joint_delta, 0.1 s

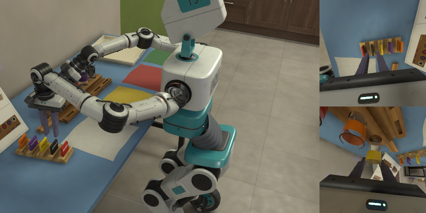R joints 104 -15 -102 50 -90 39 -154, 630 261 116, 53 57 -63, -73 69 0, 55. L joints 126 69 -111 79 100 -105 -71, 449 491 113, 0 -1 -100, 99 16 0, 28. Torso joints 215. Base. Camera -295 1360 961, 28 -79 -55, -93 -36 4

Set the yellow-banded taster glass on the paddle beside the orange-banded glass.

R499500498502498498503490
